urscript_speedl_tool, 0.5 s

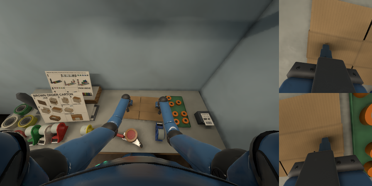R 205 877 488, 2 97 25, 100 0 -8, 0. L -114 879 515, 2 97 24, 100 0 -8, 0. Base. Head 0 52. Camera 904, 0 79 61, 100 0 0

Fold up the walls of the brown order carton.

speedl(in_tool([0.054, -0.102, 0.016, 0.05, 0.00, -0.21]), a=5) # right
rq_move(254) # right
speedl(in_tool([-0.011, -0.097, 0.001, 0.05, -0.01, -0.21]), a=5) # left
rq_move(255) # left
set_base([0.000, 0.000, 0.000])
set_head([0.00, 0.00])
